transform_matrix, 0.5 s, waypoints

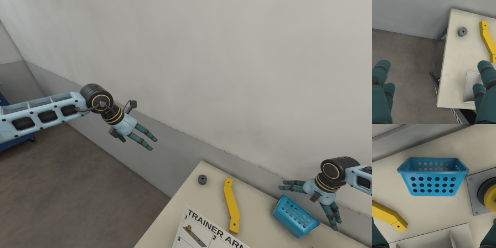R 518 -365 181, 1 -1 -100, -64 -77 0, 112, tips 19 -91 116, 19 91 116, -19 91 115, -19 -91 116. L 525 290 378, 31 -21 -93, -25 -96 14, 112, tips 19 66 131, 19 -66 131, -19 -66 131, -19 66 131. Base. Head 12 38. Camera 140 19 788, 77 17 -61, 22 -98 0
right matrix: 0.767 -0.642 0.013 0.518 -0.642 -0.767 -0.011 -0.365 0.017 0.000 -1.000 0.181; gripper: 0.112; thumb: 0.019 -0.091 0.116; index: 0.019 0.091 0.116; middle: -0.019 0.091 0.115; ring: -0.019 -0.091 0.116
left matrix: 0.919 -0.249 0.306 0.525 -0.189 -0.959 -0.213 0.290 0.346 0.138 -0.928 0.378; gripper: 0.112; thumb: 0.019 0.066 0.131; index: 0.019 -0.066 0.131; middle: -0.019 -0.066 0.131; ring: -0.019 0.066 0.131
base: 0.000 0.000 0.000
head: 0.217 0.655

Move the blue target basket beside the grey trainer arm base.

right matrix: 0.760 -0.649 0.020 0.518 -0.649 -0.761 -0.011 -0.365 0.022 -0.004 -1.000 0.166; middle: -0.019 0.091 0.116
left matrix: 0.919 -0.250 0.306 0.525 -0.189 -0.958 -0.214 0.290 0.346 0.139 -0.928 0.378
